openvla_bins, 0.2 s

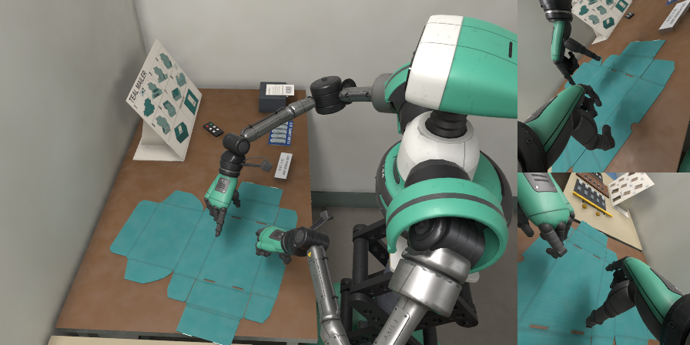R -89 132 1182, 3 71 70, -45 64 -62, 72, tips 15 -12 123, 16 105 124, 6 44 75, -10 40 66, -21 39 60. L 40 221 1137, -6 66 75, 76 51 -39, 26, tips 16 -19 106, 16 -75 108, 6 -44 75, -10 -40 66, -21 -39 60. Base. Camera 1028, -2 -71 -71

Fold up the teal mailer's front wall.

128 128 128 128 128 128 190 128 128 128 128 128 128 128 128 128 128 128 128 128 128 128 128 128 128 128 128 128 67 128 128 128 128 128 128 128 128 128 128 128 128 128 128 128 134 134 126
